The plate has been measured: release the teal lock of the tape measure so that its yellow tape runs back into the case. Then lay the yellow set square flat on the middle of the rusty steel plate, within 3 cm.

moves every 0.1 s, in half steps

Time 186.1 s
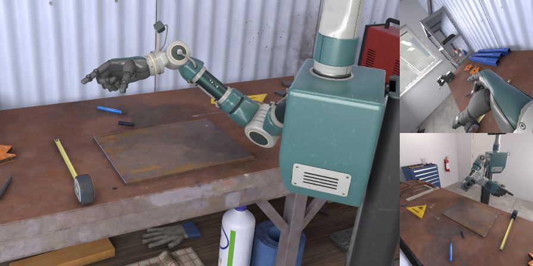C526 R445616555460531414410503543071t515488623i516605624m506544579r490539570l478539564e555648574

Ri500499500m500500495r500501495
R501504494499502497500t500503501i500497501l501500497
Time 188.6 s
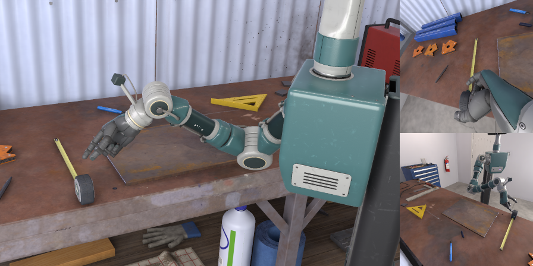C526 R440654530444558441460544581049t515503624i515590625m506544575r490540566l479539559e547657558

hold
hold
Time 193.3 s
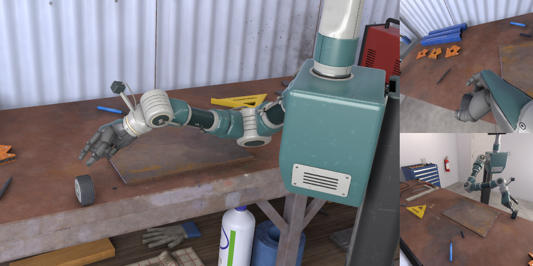C526 R439653528441563449458529586045t516505624i515587625m506543574r490539565l478540558e545647570

R545450563520516486500t499500500r500501502l501499502
R554470578522520483500l501499501e515470534
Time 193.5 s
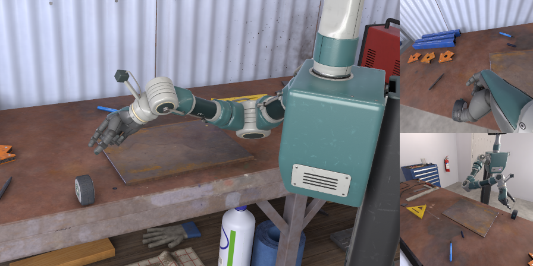C526 R444649537442570459465525590045t515505624i515588625m506543574r491540566l479539559e545643574

R558482580523520481500e518460541
R557490581525520480500e520434558
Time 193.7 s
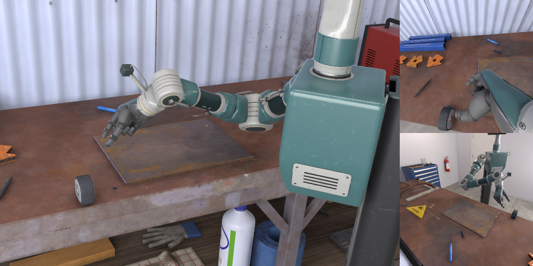C526 R450648546444577469473519594045t515505624i515588625m506543574r491540566l479539560e547640578

R556492583527520481500e524414567
R558492587525520480500e529412561
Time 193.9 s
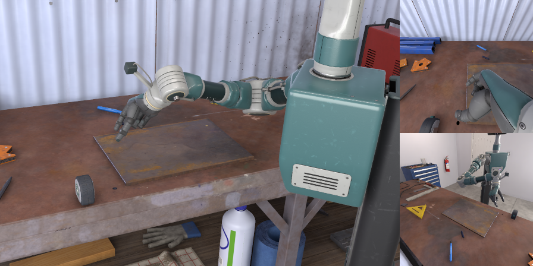C526 R456648555447583481482511598045t515505624i515588625m506543574r491540566l479539560e550631585

R560492588525518480500i499501500e536424549
R560494588525516480500e542444536
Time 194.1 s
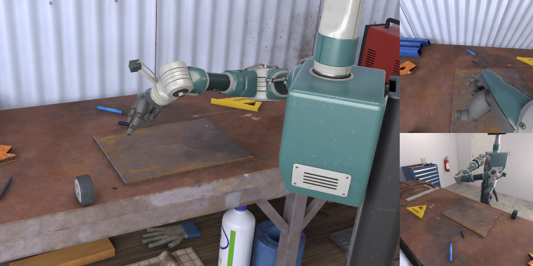C526 R463647565452588492488503599045t515505624i515588625m506543574r491540566l479539560e553623590

R561496586525514480500i500501500
R558496587526512483500
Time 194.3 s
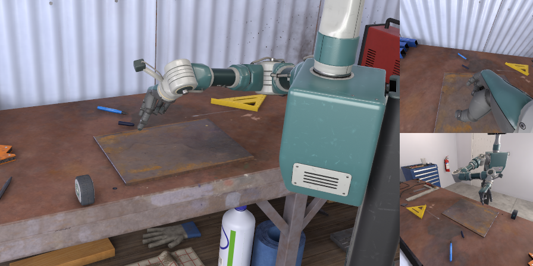C526 R469647575458591502493495600045t515505624i515589625m506543574r491540566l479539560e558618593

R558496587526510483500t500499500
R558496587524508482500
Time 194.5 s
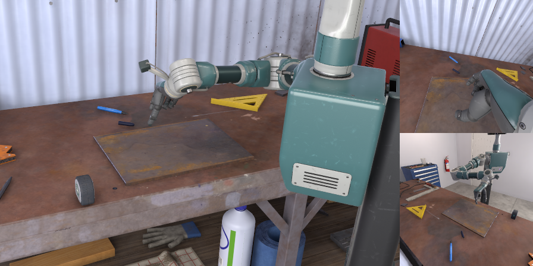C526 R475647585464593511496486599046t515505624i515589625m506543574r491540566l479539560e564615595

R560496588522506483500
R560498588520504482500
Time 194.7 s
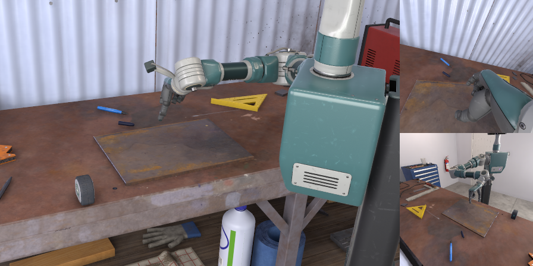C526 R482646595470594519497479598046t515505624i515589625m506543574r491540566l479539560e570612597

R559498590519502483500
R557500589517500482500
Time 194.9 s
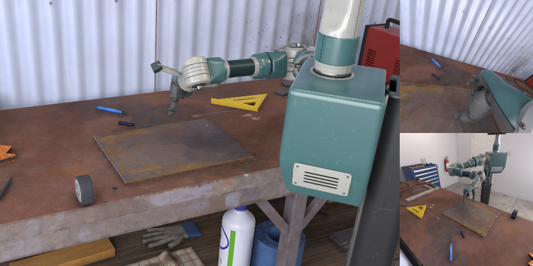C526 R488646605476594525495473596046t515505624i515589625m506543574r491540566l479539560e577608598

R559500590517498482500
R559500590515496481500
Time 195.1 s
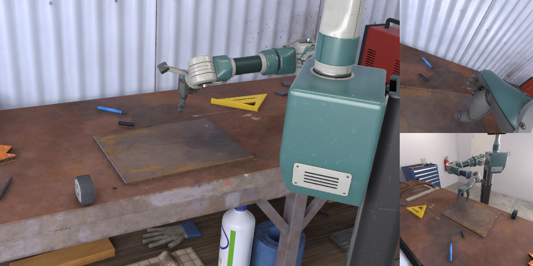C526 R494647615483594530492468594046t515505624i515589625m506543574r491540566l479539560e583604599

R559500590511496481500t500499500i500501500
R559500590509494480500
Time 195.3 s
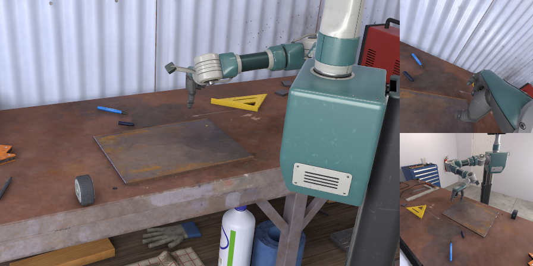C526 R501647625489594533488466593047t515504624i515589625m506543574r491540566l479539560e589600599

R559502590508494479500
R561502591506492478500
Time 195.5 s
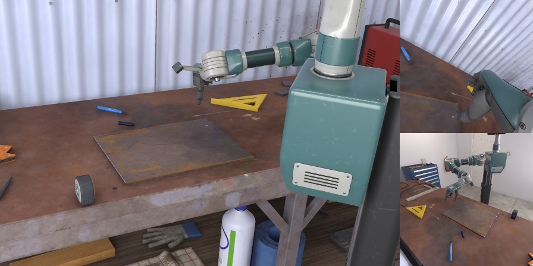C526 R507648635496593535483464592047t515504624i515590625m506543574r491540566l479539560e595596598

R559502590503492479500
R558502591501490478500
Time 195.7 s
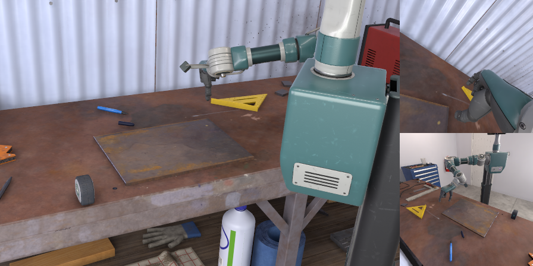C526 R513648645502593536477465591047t515504624i515590625m506543574r491540566l479539560e599593597

R558504591498490476500
R560504592496492475500
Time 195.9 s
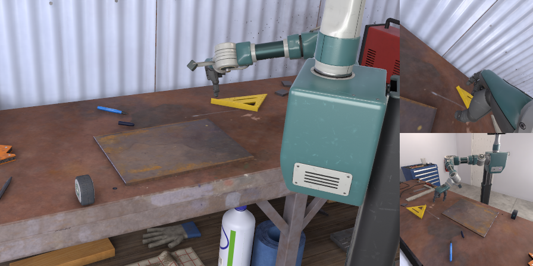C526 R520649655510593535471469591047t515504624i515590625m506543574r491540566l479539560e602591597

R558504591496492475500
R558504591494492474500
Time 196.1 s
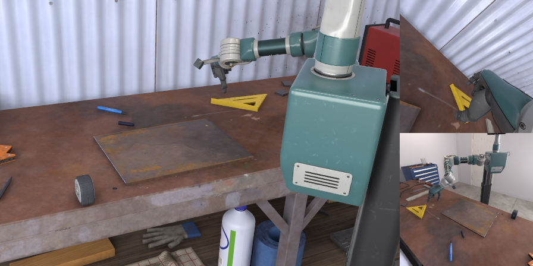C526 R526650665517593533466474590047t515504624i515590625m506543574r491540566l479539560e602590596

R558504591493492473500
R558506591492492470500
